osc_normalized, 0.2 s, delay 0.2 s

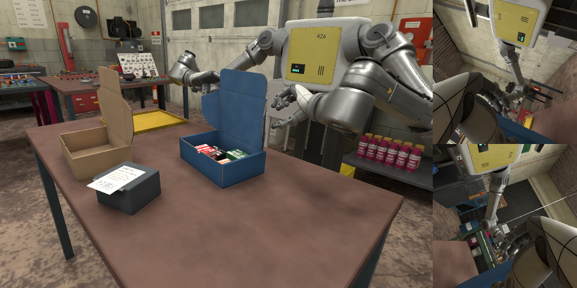R 513 -132 193, 21 77 -60, -51 61 60, 54, tips 13 16 134, 25 86 135, 7 86 135, -11 87 131. L 549 149 193, 3 -80 -60, 64 47 -60, 54, tips 13 -16 134, 26 -86 135, 7 -86 136, -11 -44 71. Base. Camera 1142 535 383, -63 -68 -38, -74 68 1

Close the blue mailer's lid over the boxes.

[-0.007, 0.000, 0.004, 0.000, 0.000, 0.000, -0.05, 0.000, 0.000, 0.000, 0.000, 0.000, 0.000, 0.000, 0.000, 0.000, 0.000, 0.000, 0.000, -0.007, 0.000, 0.004, 0.000, 0.000, 0.000, -0.04, 0.000, 0.000, 0.000, 0.000, 0.000, 0.000, 0.000, 0.000, 0.000, 0.000, 0.000, 0.000, 0.000, 0.000, 0.000]
